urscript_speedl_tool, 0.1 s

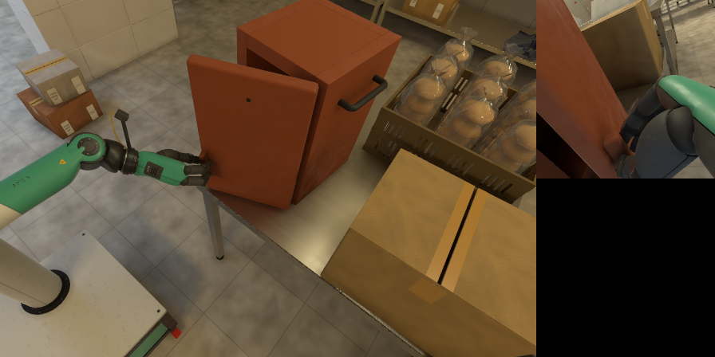R -140 656 516, 53 58 62, 76 0 -65, 13, tips 19 41 152, 29 74 154, 6 75 154. Camera 820, 5 81 59, 100 -7 0

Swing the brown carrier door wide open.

speedl(in_tool([-0.002, 0.005, -0.003, 0.03, 0.01, -0.01]), a=5)
rq_move(215)
set_thumb([0.001, -0.023, 0.000])
set_index([-0.002, 0.032, -0.001])
set_middle([0.000, 0.028, 0.000])
